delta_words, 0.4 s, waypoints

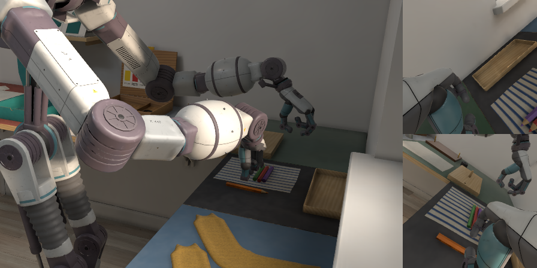R 172 575 1256, 1 100 0, 43 -1 90, 12, tips 24 35 133, 26 81 135, 9 55 93. L 360 507 1493, 0 100 1, -85 0 53, 14, tips 24 -34 133, 26 -83 135, 8 -54 93. Base. Camera 622, 1 33 94, 100 -3 0

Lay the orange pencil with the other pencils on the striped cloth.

R left 1 down 52 away 2 ccw 1t500500500i500500500m500500500 L right 0 open 1t500500500i500500500m500500500 B500500500
